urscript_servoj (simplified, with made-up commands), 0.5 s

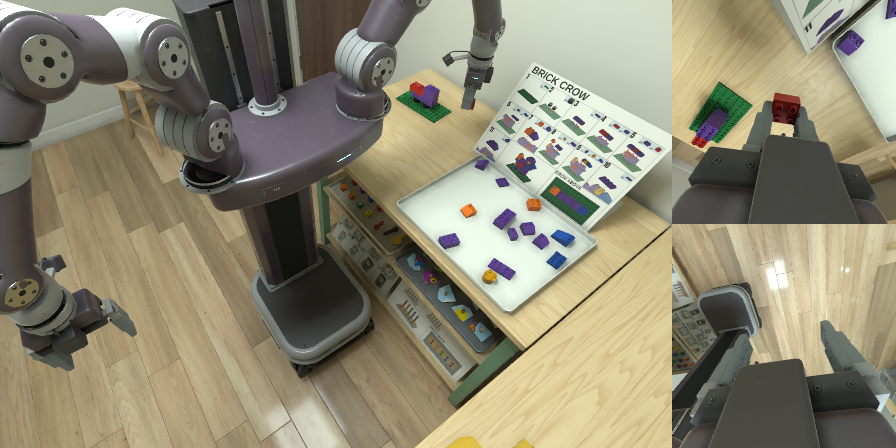R joints 60 11 41 93 0 34 -60, 238 -498 236, 0 0 -100, 0 -100 0, 94. L joints 93 38 30 81 1 32 -56, 36 614 153, 1 -1 -100, 62 -78 1, 31. Torso joints 795. Base. Camera 654 -273 866, -51 32 -80, 55 83 -2
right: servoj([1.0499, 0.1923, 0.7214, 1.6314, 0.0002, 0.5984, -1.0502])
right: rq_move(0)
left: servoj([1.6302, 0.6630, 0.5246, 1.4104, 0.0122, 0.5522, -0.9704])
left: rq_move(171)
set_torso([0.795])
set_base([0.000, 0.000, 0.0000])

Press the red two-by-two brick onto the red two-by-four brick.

right: servoj([1.0494, 0.1923, 0.7216, 1.6314, -0.0008, 0.5977, -1.0488])
left: servoj([1.8880, 0.8385, 0.4487, 1.2229, -0.0060, 0.6341, -1.5107])
left: rq_move(254)
